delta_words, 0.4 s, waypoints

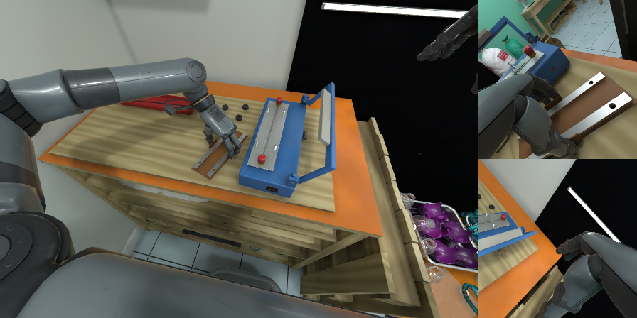R 389 161 330, 0 100 0, -7 0 100, 96, tips 17 -13 122, 29 106 123, 6 107 125, -18 107 121. L -57 448 387, 0 100 0, -84 0 55, 71, tips 17 -4 124, 28 -91 125, 6 -91 125, -13 -40 64. Base. Camera 481, 0 80 60, 100 0 0

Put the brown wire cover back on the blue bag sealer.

R right 0t500500500i500500500m500500500r500500500 L right 9 up 73 away 2 ccw 3 close 15t501485500i499508501m500510499r500500495 B500500500
